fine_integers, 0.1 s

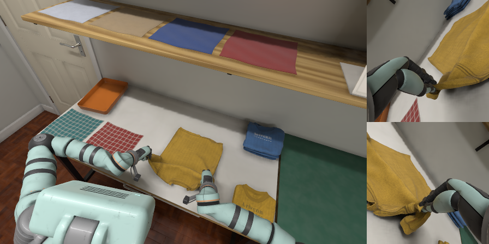R 511 -136 879, 31 0 -95, 92 24 30, 0, tips 9 37 105, 18 40 105, 2 45 107. L 517 145 873, 31 0 -95, -92 24 -30, 0, tips 9 -32 105, 18 -39 104, 2 -41 107. Base. Camera 128 -150 1641, 64 22 -74, 38 -92 5
51120,-13592,87924,17718,22701,2880,0,852,3710,10469,1842,3986,10475,218,4547,10724,51670,14461,87308,-17790,22680,-2823,0,933,-3198,10463,1816,-3897,10443,246,-4145,10696,0,0,0

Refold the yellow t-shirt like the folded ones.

50203,-13616,87017,17847,22886,2597,0,1885,7828,7820,1393,1403,8774,497,2707,9624,50925,14433,86603,-17937,22870,-2577,0,1858,-7206,7859,1340,-1283,8670,554,-2423,9586,-15,1,0
